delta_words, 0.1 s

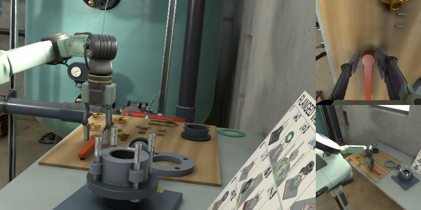R -143 339 1154, 0 100 0, 99 0 -11, 43. Base. Camera 376, 2 20 98, 100 -8 0

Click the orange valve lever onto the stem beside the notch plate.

R right 0 close 23 B500500500
